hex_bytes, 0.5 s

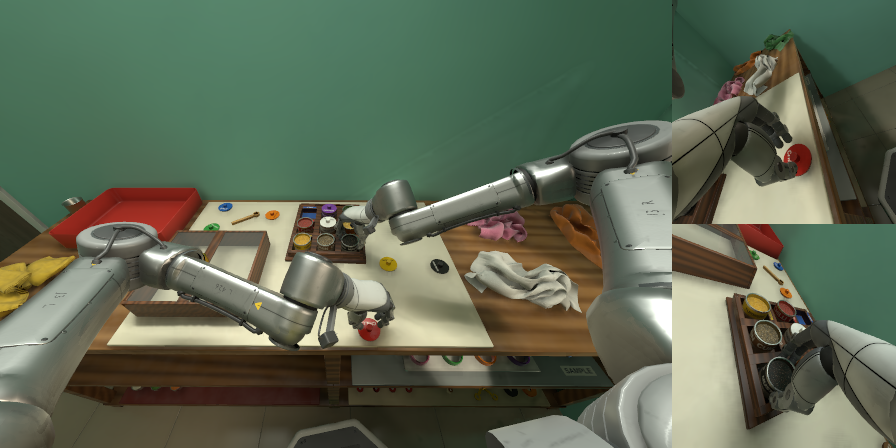R 46 503 484, -1 100 0, -71 -1 70, 48, tips 13 19 134, 26 83 135, 7 82 135, -12 46 60. L 78 510 232, 6 100 2, -96 6 -27, 30, tips 15 -27 134, 25 -73 135, 7 -73 135, -10 -44 71. Base. Camera 565, 0 67 74, 100 0 0

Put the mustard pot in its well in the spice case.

7D17D56CF80180381D7BB7F578780880A84F80780084F80380080080080380E8F1800800800EB880F7AB80280084C80780085C802800800800800800800
